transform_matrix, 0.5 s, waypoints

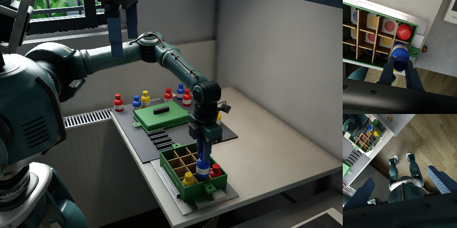R 351 -25 1410, 0 0 -100, 0 -100 0, 110. L 518 143 1014, 0 1 -100, 56 -83 -1, 23. Base. Camera 529 -637 1597, -12 86 -49, 99 13 -1
right matrix: 1.000 0.000 0.000 0.351 0.000 -1.000 0.000 -0.025 0.000 0.000 -1.000 1.410; gripper: 0.110
left matrix: 0.828 0.561 -0.002 0.518 0.561 -0.828 0.005 0.143 0.001 -0.006 -1.000 1.014; gripper: 0.023
base: 0.000 0.000 0.000

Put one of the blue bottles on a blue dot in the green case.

right matrix: 1.000 0.000 0.000 0.351 0.000 -1.000 0.001 -0.025 0.000 -0.001 -1.000 1.410
left matrix: 0.828 0.560 -0.002 0.517 0.560 -0.828 0.005 0.143 0.001 -0.005 -1.000 0.991; gripper: 0.018
